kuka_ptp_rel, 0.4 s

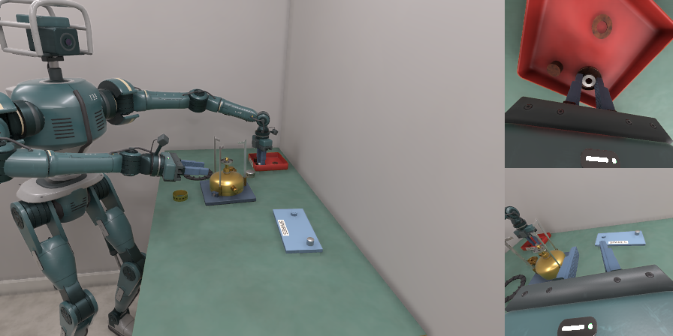R joints 89 25 -103 98 -3 -19 -85, 561 97 203, 58 79 -21, 81 -59 0, 40. L joints 88 61 -115 34 -68 75 32, 464 647 27, 0 0 -100, 87 -49 0, 24. Torso joints 406. Base. Camera 1155 -614 590, -47 80 -38, 86 52 4

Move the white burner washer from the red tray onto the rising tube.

R: PTP_REL {A1 0.00, A2 0.06, A3 0.02, A4 0.09, A5 -0.02, A6 -0.04, A7 0.00}
L: PTP_REL {A1 1.81, A2 1.10, A3 -0.38, A4 2.50, A5 -1.18, A6 0.47, A7 1.46}
L: GRIP(0.2)
